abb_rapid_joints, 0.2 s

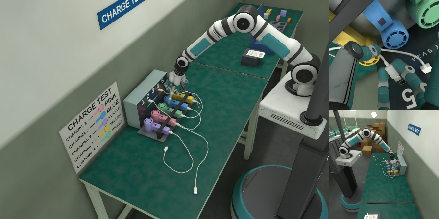R joints -16 49 87 -4 23 9, 724 180 122, 34 7 -94, 93 15 34, 29, tips 0 -23 148, 112 -37 130, 14 17 148, -15 18 148, -113 -37 129. Torso joints 759. Base. Camera -248 1257 1218, 53 -54 -65, -75 -65 -7
MoveAbsJ [-15.6,49.2,87.3,-3.6,23.5,9.2], vmax, fine, tool0;
g_MoveTo 29.4;
Set_thumb [0.0,-22.7,147.8];
Set_index [112.1,-36.8,129.7];
Set_middle [14.1,17.4,147.6];
Set_ring [-14.8,17.6,147.6];
Set_little [-112.6,-36.7,129.4];
Set_torso [758.6];
Set_base [0.0,0.0,0.0];

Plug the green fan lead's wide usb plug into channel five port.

MoveAbsJ [-15.6,51.0,84.5,-3.5,24.1,9.1], vmax, fine, tool0;
g_MoveTo 14.0;
Set_thumb [0.0,-20.5,146.5];
Set_index [112.9,-37.1,128.9];
Set_middle [9.3,18.2,147.2];
Set_ring [-8.8,18.6,146.6];
Set_little [-113.0,-36.8,129.2];
